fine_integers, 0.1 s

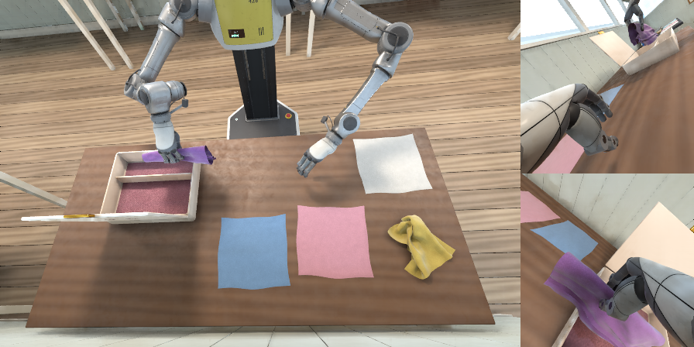R 652 -263 193, 0 0 -100, 100 3 0, 0, tips 17 42 133, 24 57 135, 7 57 135, -11 64 131. L 670 210 67, 27 -33 -91, -58 69 -42, 37, tips 14 -24 134, 25 -77 135, 7 -77 135, -11 -78 132. Base. Camera 1143 103 999, -44 -7 -89, 1 100 -9
65217,-26278,19268,-21874,-22509,2,0,1731,4244,13297,2418,5723,13509,670,5705,13455,-1105,6379,13056,67008,21032,6712,-10036,27543,-6129,3691,1420,-2420,13442,2487,-7716,13519,657,-7745,13540,-1144,-7793,13171,0,0,0

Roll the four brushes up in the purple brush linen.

64320,-23759,19203,-21846,-22505,24,0,1835,6010,12590,2225,4586,13038,635,5236,13196,-1105,6229,12996,66998,21019,6726,-10035,27541,-6144,3691,1418,-2466,13447,2486,-7721,13517,655,-7667,13535,-1143,-7737,13168,2,-2,-1
